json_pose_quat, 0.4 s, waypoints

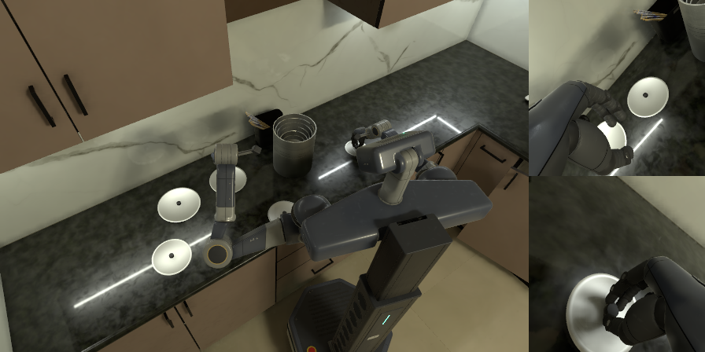R 663 -276 23, 0 0 -100, 99 13 0, 11, tips 15 33 124, 23 58 125, 5 58 126, -10 40 62, -21 40 56. L 398 410 338, 0 0 -100, -100 0 0, 33, tips 15 -22 125, 24 -71 125, 6 -71 126, -10 -40 66, -21 -39 59. Base. Camera -465 487 1321, 63 -15 -77, -26 -97 -2
{"right": {"position": [0.663, -0.276, 0.023], "rotation": [0.001, -0.660, -0.751, 0.000], "gripper": 0.011, "thumb": [0.015, 0.033, 0.124], "index": [0.023, 0.058, 0.125], "middle": [0.005, 0.058, 0.126], "ring": [-0.010, 0.040, 0.062], "little": [-0.021, 0.040, 0.056]}, "left": {"position": [0.398, 0.410, 0.338], "rotation": [0.001, 0.708, -0.706, 0.001], "gripper": 0.033, "thumb": [0.015, -0.022, 0.125], "index": [0.024, -0.071, 0.125], "middle": [0.006, -0.071, 0.126], "ring": [-0.010, -0.040, 0.066], "little": [-0.021, -0.039, 0.059]}, "base": [0.000, 0.000, 0.000]}

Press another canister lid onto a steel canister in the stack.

{"right": {"position": [0.663, -0.270, 0.058], "rotation": [0.001, -0.659, -0.752, 0.000], "gripper": 0.000, "thumb": [0.016, 0.047, 0.120], "index": [0.022, 0.050, 0.122], "middle": [0.006, 0.051, 0.122], "ring": [-0.010, 0.041, 0.057], "little": [-0.021, 0.041, 0.053]}, "left": {"middle": [0.006, -0.071, 0.125], "ring": [-0.010, -0.040, 0.065]}}
